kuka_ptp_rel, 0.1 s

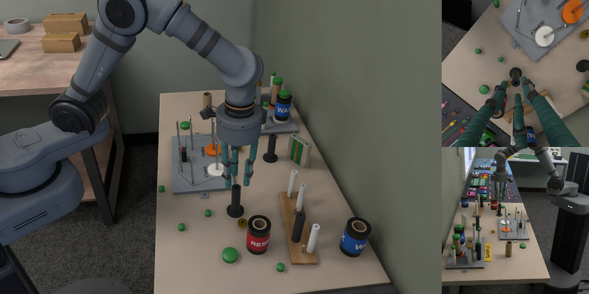R joints 0 50 26 99 -17 64 -34, 453 -285 126, 0 0 -100, 56 83 0, 37. Torso joints 710. Base. Camera 11 -723 718, 52 58 -62, 75 -66 0

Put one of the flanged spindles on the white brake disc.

PTP_REL {A1 -0.08, A2 0.13, A3 0.10, A4 0.20, A5 0.11, A6 -0.38, A7 0.07}
